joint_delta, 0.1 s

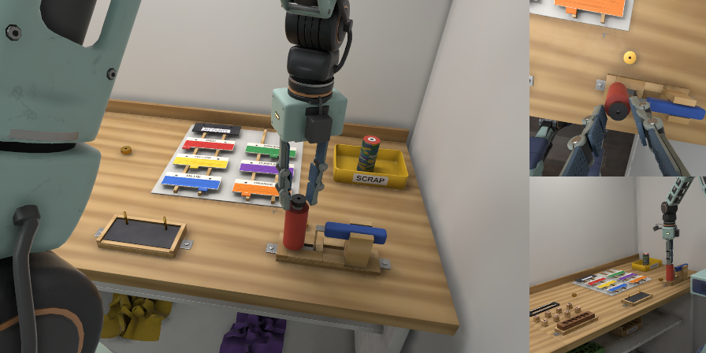R joints 25 28 5 111 -3 42 -44, 453 -167 141, 0 0 -100, 44 -90 0, 37. Torso joints 381. Base. Camera -67 -170 541, 81 10 -58, 15 -99 4

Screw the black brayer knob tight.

R553503565501455501269500 B500500500
